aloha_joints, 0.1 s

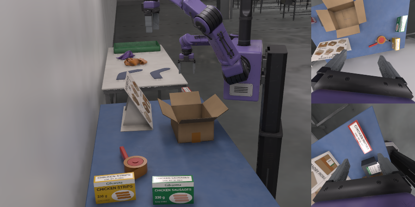R joints 99 84 85 115 -49 -115 -28, 429 -386 247, -1 0 -100, -99 -12 1, 84. L joints 160 28 46 67 26 -151 89, 453 246 621, 0 0 -100, 0 100 0, 94. Torso joints 772. Base. Camera -23 1713 822, 29 -89 -35, -95 -30 -4
[2.796, 0.481, 0.810, 1.161, 0.454, -2.636, 1.553, 1.00, 1.731, 1.470, 1.484, 2.004, -0.856, -2.002, -0.492, 0.89, 0.772, 0.000, 0.000, 0.000]

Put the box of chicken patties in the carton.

[2.796, 0.481, 0.810, 1.161, 0.454, -2.637, 1.553, 1.00, 1.669, 1.496, 1.443, 1.954, -0.980, -1.865, -0.832, 0.89, 0.772, 0.000, 0.000, 0.000]
